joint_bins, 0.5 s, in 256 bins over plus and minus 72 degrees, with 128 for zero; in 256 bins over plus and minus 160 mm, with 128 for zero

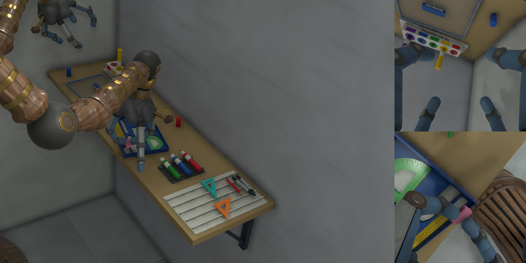R joints 26 35 -69 79 40 -99 -134, 624 -70 797, -18 1 -98, -98 8 18, 12, tips 0 -15 163, 137 0 165, 0 16 162, -137 0 165. L joints -69 36 109 130 -13 -84 -68, 592 394 974, 56 17 -81, -82 26 -51, 115, tips 0 67 179, 67 0 179, 0 -67 179, -67 0 179. Torso joints 474. Camera 152 -1278 1770, 42 70 -57, 89 -44 11

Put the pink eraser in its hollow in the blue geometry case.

129 126 126 127 125 133 127 12 128 128 128 128 128 128 128 128 128 128 128 128 128 128 128 128 128 128 128 150 128 128 128 128 128 128 128 128 128 128 128 128 128
